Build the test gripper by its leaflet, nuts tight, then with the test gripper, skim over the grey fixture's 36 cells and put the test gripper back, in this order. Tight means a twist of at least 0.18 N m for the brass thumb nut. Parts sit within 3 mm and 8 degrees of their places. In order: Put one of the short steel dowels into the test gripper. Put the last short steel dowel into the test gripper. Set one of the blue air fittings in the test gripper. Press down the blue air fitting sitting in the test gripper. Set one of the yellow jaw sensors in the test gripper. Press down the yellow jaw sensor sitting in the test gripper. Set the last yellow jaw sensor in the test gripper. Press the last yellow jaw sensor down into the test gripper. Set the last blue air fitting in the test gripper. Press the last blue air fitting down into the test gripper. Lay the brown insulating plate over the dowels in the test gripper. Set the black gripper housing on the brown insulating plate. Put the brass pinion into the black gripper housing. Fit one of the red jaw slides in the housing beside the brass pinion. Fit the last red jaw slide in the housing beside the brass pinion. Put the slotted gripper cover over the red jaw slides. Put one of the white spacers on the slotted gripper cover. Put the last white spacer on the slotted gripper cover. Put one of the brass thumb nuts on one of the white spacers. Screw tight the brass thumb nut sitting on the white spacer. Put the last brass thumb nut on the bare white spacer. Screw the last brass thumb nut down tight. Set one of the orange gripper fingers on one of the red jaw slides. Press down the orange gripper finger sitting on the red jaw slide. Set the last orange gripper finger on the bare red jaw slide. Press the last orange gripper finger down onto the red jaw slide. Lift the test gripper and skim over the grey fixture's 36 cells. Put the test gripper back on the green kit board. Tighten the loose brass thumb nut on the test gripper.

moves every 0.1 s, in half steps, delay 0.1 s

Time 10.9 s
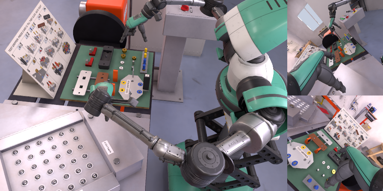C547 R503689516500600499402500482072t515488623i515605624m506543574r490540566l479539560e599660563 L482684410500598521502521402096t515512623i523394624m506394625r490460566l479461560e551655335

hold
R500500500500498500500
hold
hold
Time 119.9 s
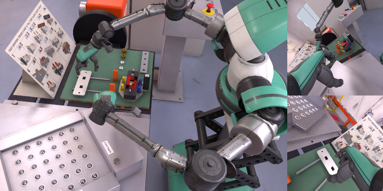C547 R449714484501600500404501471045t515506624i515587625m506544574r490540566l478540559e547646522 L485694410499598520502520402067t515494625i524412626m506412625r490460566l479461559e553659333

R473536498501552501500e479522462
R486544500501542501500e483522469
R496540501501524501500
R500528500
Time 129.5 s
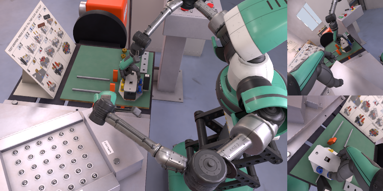C547 R505719481535593494407536510026t515516624i515568624m507545562r490543556l478542551e565641544 L485694410499598520502520402067t515494625i524412626m506412625r490460566l479461559e553659333

R503494500
R501488501497500500500
R500484500t502516497i501492499
R500488500497500500500
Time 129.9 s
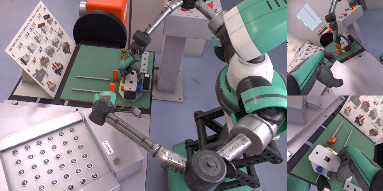C547 R505718481535593493407536509026t515516624i515569625m507545563r490543556l478542551e566641545 L485694410499598520502520402067t515494625i524412626m506412625r490460566l479461559e553659333

hold
hold
R500498500
hold
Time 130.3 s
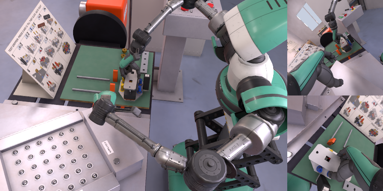C547 R505717481536593492407536509025t516517624i515570625m507545563r490543556l478542551e566641545 L485694410499598520502520402067t515494625i524412626m506412625r490460566l479461559e553659333

hold
R501500499504498499500
R501504499508498500500
R501510499507498499500
R501510501
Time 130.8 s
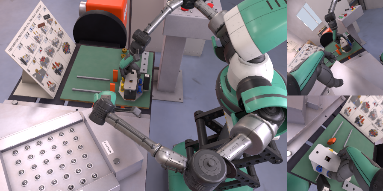C547 R505718481536593496407536510025t516517624i515570625m507545563r490543556l478542551e564641543 L485694410499598520502520402067t515494625i524412626m506412625r490460566l479461559e553659333

R501510501
R501508501
hold
hold
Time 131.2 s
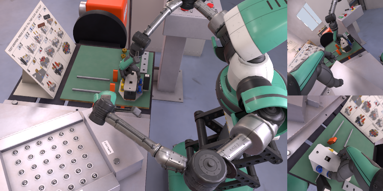C547 R505719481536593496407536509025t516517624i515568624m507545563r490543556l478542551e564641543 L485694410499598520502520402067t515494625i524412626m506412625r490460566l479461559e553659333

hold
R503506500
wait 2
R503500500t500514497e500492497
R503494500
R503490500504498499500
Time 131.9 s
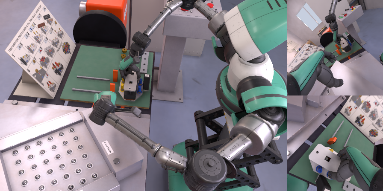C547 R505719481536593497407536509025t516517624i515569625m507545563r490543556l478542551e564640543 L485694410499598520502520402067t515494625i524412626m506412625r490460566l479461559e553659333

R500486500504498499500
R499488499
R500494500501500499500
hold
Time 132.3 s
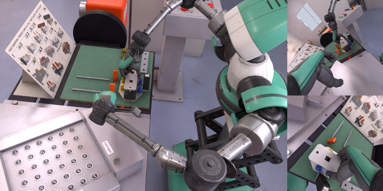C547 R505717481537593499408537509025t515517624i515569625m507545563r490543556l478542551e564639542 L485694410499598520502520402067t515494625i524412626m506412625r490460566l479461559e553659333

hold
hold
R501502499501500501500
R501506499501502501500
R503510500
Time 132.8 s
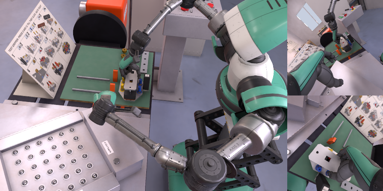C547 R505718481537593500407537510025t515517624i515569625m507545563r490543556l478542551e564639542 L485694410499598520502520402067t515494625i524412626m506412625r490460566l479461559e553659333

R503510500
R500508500
R500508500
R503508500501500499500
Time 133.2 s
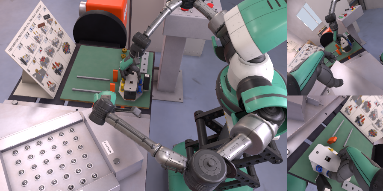C547 R505719481536593499407536511025t515516624i515568624m507545563r490543556l478542551e563640542 L485694410499598520502520402067t515494625i524412626m506412625r490460566l479461559e553659333

R503506500501500499500
hold
hold
hold
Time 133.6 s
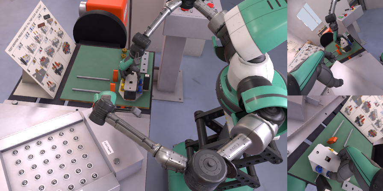C547 R505719481536593500407536511025t515516624i515567624m507545562r490543556l478542551e563640542 L485694410499598520502520402067t515494625i524412626m506412625r490460566l479461559e553659333

R503500500
R503494500
R503488500504500499500
R500486500507500499500
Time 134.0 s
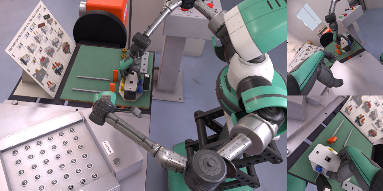C547 R505719481537593501408536511025t515516624i515569625m507545563r490543556l478542551e563639542 L485694410499598520502520402067t515494625i524412626m506412625r490460566l479461559e553659333

R499488499
R500494500501500499500
hold
hold
hold
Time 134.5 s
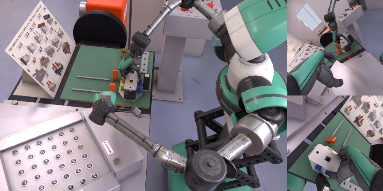C547 R505717481538593503408537512025t515516624i515569625m507545563r490543556l478542551e563638541 L485694410499598520502520402067t515494625i524412626m506412625r490460566l479461559e553659333

R501504499
R501508499497500500500
R500510500
R499508501
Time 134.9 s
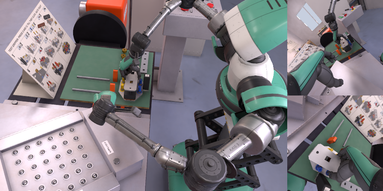C547 R505719481538593502408537512025t515516624i515569625m507545563r490543556l478542551e562639541 L485694410499598520502520402067t515494625i524412626m506412625r490460566l479461559e553659333

R501508501
R503508500
R503508500
hold
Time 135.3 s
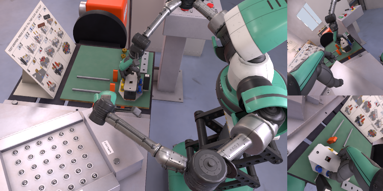C547 R505719481537593502408536512025t515516624i515567624m507545563r490543556l478542551e562640541 L485694410499598520502520402067t515494625i524412626m506412625r490460566l479461559e553659333

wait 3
R503500500
R503494500
R503490500503500497500
R500486500506500497500
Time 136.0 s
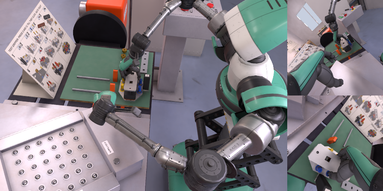C547 R505719481538593502408537512025t515516624i515569625m507545563r490543556l478542551e562639541 L485694410499598520502520402067t515494625i524412626m506412625r490460566l479461559e553659333

R500488500
R501494499503500500500e497488492
Re497494494
R500498500
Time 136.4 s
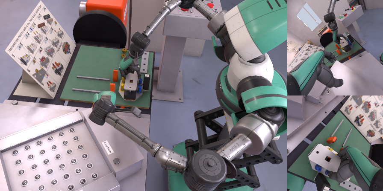C547 R505717481538592505408537513025t515516624i515569625m507545563r490543556l478542551e562638540 L485694410499598520502520402067t515494625i524412626m506412625r490460566l479461559e553659333

hold
hold
hold
R500488500
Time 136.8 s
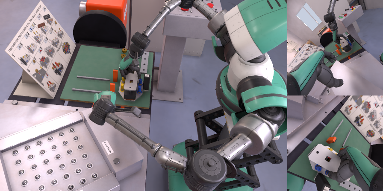C547 R505717481538592505408537513025t515516624i515569625m507545563r490543556l478542551e562638540 L485694410499598520502520402067t515494625i524412626m506412625r490460566l479461559e553659333

R497478500
R487470501
R472470503
R448476501500498506500
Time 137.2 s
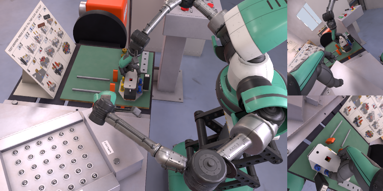C547 R503713482538592505408537513025t515516624i515569625m507545563r490543556l478542551e562637539 L485694410499598520502520402067t515494625i524412626m506412625r490460566l479461559e553659333

R426488503501498510500e477498474
R412494505501500513500e470498465
R404496505499500516500e469508466
R402498507499500518500e469512466
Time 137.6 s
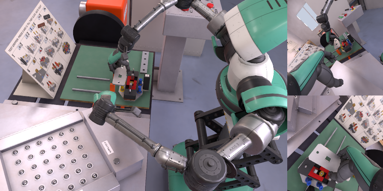C547 R486711482532595505406531512025t515516624i515569625m507545563r490543556l478542551e556637532 L485694410499598520502520402067t515494625i524412626m506412625r490460566l479461559e553659333

R402498507500500520500
R404502505501500521500
R408514504501500518500
R425540504501500518500
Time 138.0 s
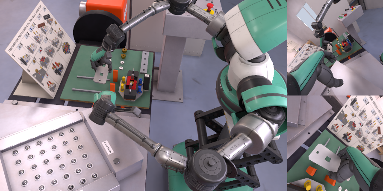C547 R465711483519598505403519512025t515516624i515569625m507545563r490543556l478542551e549642523 L485694410499598520502520402067t515494625i524412626m506412625r490460566l479461559e553659333

R449564503500500517500e479534476
R475570503500500514500e487528487
R493560501
R501542499500500506500
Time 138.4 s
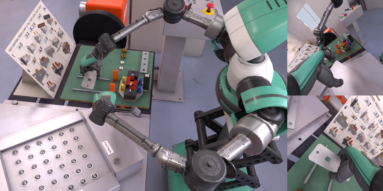C547 R455724484510599505401510512025t515516624i515569625m507545563r490543556l478542551e545649520 L485694410499598520502520402067t515494625i524412626m506412625r490460566l479461559e553659333

R501528499
R501512499
hold
R500498500
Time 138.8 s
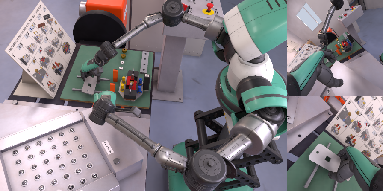C547 R455729483509599505401508512025t515516624i515569625m507545563r490543556l478542551e545650520 L485694410499598520502520402067t515494625i524412626m506412625r490460566l479461559e553659333

hold
hold
R501504501
R501508501
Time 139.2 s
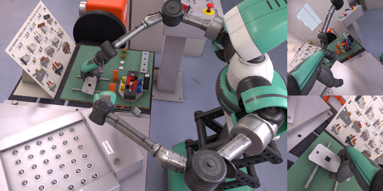C547 R455730484509599505401508512025t515516624i515569625m507545563r490543556l478542551e545651519 L485694410499598520502520402067t515494625i524412626m506412625r490460566l479461559e553659333

R500510500500500503500
R501510499t501511499i501493499
Rt500504500i500498500
R501502501t500499500i500501500
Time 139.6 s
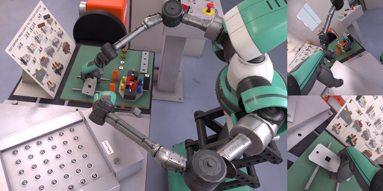C547 R455732484507600505401506512026t515516624i515569625m507545563r490543556l478542551e545651520 L485694410499598520502520402067t515494625i524412626m506412625r490460566l479461559e553659333

Rt500499500i500501500
Rt500499500i500502500
Rt500499500i500503501
Rt500497500i500506501
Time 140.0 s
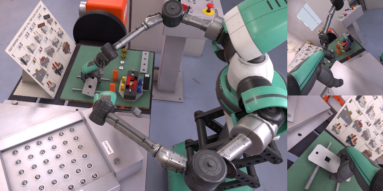C547 R455732484507600505401506512029t515513624i516569624m507545563r490543556l478542551e545652520 L485694410499598520502520402067t515494625i524412626m506412625r490460566l479461559e553659333

Ri500507500
Ri499508500
Rt500501499
Rt500501500i499508501m500500501r500500501l500500501
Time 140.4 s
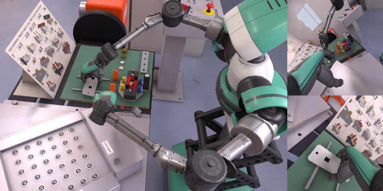C547 R455732484507600505401506512033t515511624i515573624m507545563r490543556l478542551e545652520 L485694410499598520502520402067t515494625i524412626m506412625r490460566l479461559e553659333

Ri499514501m500499505r500499502l500499504
Ri500516501m500499506r500498506l501497504
Ri500515500m500500506r500499504l500499504
Rm500500506l500500502
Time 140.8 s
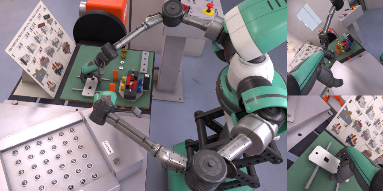C547 R455731484507600505401506512038t515511624i515584625m507544569r490541561l478539555e545651520 L485694410499598520502520402067t515494625i524412626m506412625r490460566l479461559e553659333

Rm500500505r500500502l500500502
Rt500497500i500508499
R499502501499498501500i500508500m500500502r500500502l501500502
R497500500497496503500t500496500i500507500r500500502
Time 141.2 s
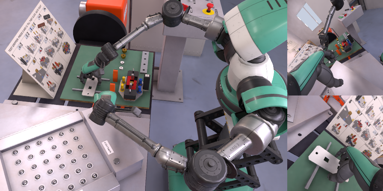C547 R455732484506600505401506512043t515509624i515591625m507544574r490541563l478539557e545652520 L485694410499598520502520402067t515494625i524412626m506412625r490460566l479461559e553659333

R499498499496496504500t500497500i500505500r500500502l501500502
R499496499493496504500t500496500i500501500r500500502
R499494499493496504500i500496500
R497494497494496506500i500494500r500499501l500500501
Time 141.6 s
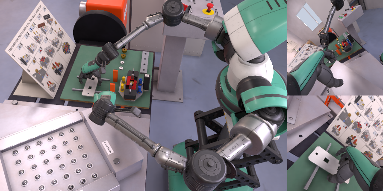C547 R455731483503600501400503508049t515505624i515594625m507544574r490541565l479539559e546652522 L485694410499598520502520402067t515494625i524412626m506412625r490460566l479461559e553659333

R499496499496496504500
hold
hold
hold
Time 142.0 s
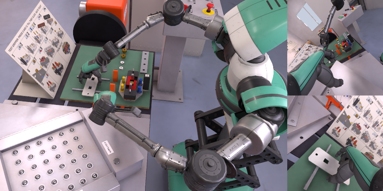C547 R454731483501600499400501507047t515505624i515589625m507544574r490540566l479539560e547652524 L485694410499598520502520402067t515494625i524412626m506412625r490460566l479461559e553659333

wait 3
R503502500500504500500t500506500i500493500
R506502500500506500500
Ri500493500
Rt500504500i500494500
R500500500t500504500i500495500
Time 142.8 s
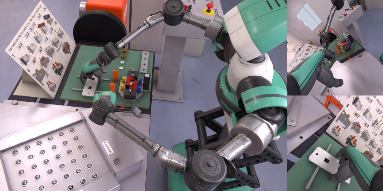C547 R455731483501600499400501509038t515510624i515582625m507544574r490540566l479539560e547652524 L485694410499598520502520402067t515494625i524412626m506412625r490460566l479461559e553659333

Rt500499500i500495500
Rt500501500i500499500
Rt500506500i501495500m500500499r500500499l500500499
Rt500513499i501490499m500500497r500500497l501500497
Rt501516499i502487499
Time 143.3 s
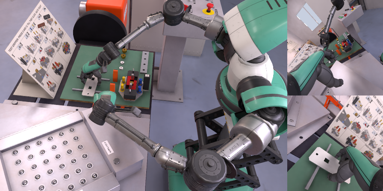C547 R455731483501600499400501509035t515511624i515578625m507544573r490540565l479539559e547652524 L485694410499598520502520402067t515494625i524412626m506412625r490460566l479461559e553659333

Rm500500497r500500497
Rt501516498i501485498m500500497r500500497l501500498
R500498500m500500497l501500498
R500488500m500500497r500500497l500500498
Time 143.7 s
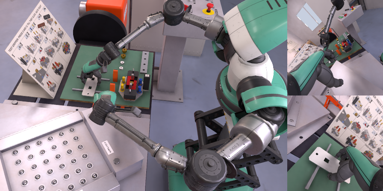C547 R455731483501600499400501509034t515512624i515578625m507544569r490540561l479539556e547652524 L485694410499598520502520402067t515494625i524412626m506412625r490460566l479461559e553659333

R500474500m500500497r500500497l500500498e501480499
R500448500
R507424499m500500497r500501498l500501498
R530416499
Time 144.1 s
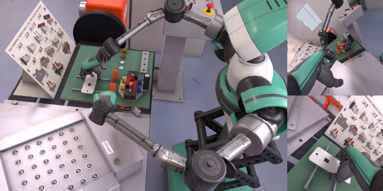C547 R455721483501600499400501509034t515512624i515578625m507544566r490540558l479540553e548646525 L485694410499598520502520402067t515494625i524412626m506412625r490460566l479461559e553659333

R554424497
R579452495m500501498r500501499l500501499e544462550
R599480495501498499500e549470553 Le500498500
R608496495e551480551
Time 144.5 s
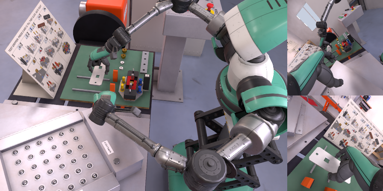C547 R471710482500600500400500509034t515512624i515578625m507545563r490541557l478541552e557638535 L485694410499598520502520402067t515494625i524412626m506412625r490460566l479461559e553658333

R608502495r499501499l500501499e549494550
R606500493499498499500e552500550
R605502495e549520550
R591504495
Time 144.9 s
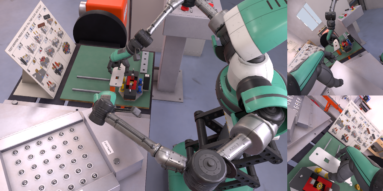C547 R493711481500600499400500507034t515512624i515578625m507545563r490542556l478542551e568639546 L485694410499598520502520402067t515494625i524412626m506412625r490460566l479461559e553659333

R569508496
R544516496
R521520499
R506514500
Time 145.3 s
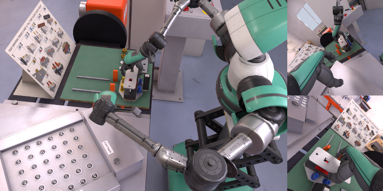C547 R504713481501600499400501508034t515512624i515578625m507545563r490542556l478542551e572642550 L485694410499598520502520402067t515494625i524412626m506412625r490460566l479461559e553658333

hold
hold
R501498499
hold
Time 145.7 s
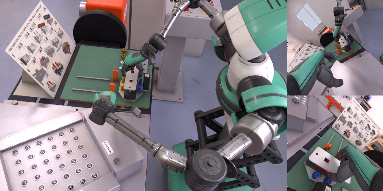C547 R504714481501600499400501507034t515512624i515578625m507545563r490542556l478542551e572642550 L485694410499598520502520402067t515494625i524412626m506412625r490460566l479461559e553658333

hold
hold
R503504500497498500500
R503508500
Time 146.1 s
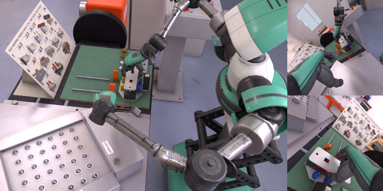C547 R504714481501600499400501507034t515512624i515578625m507545563r490542556l478542551e572643550 L485694410499598520502520402067t515494625i524412626m506412625r490460566l479461559e553658333

R503510500497500500500
R500510500
R500510500
R500506500
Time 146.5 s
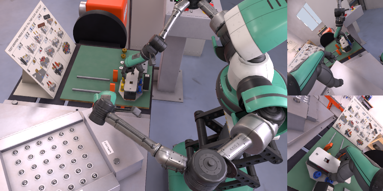C547 R504717481501600497400502507034t515512624i515578625m507545563r490542556l478542551e572644550 L485694410499598520502520402067t515494625i524412626m506412625r490460566l479461559e553658333

R501502499
hold
hold
R500498500
hold
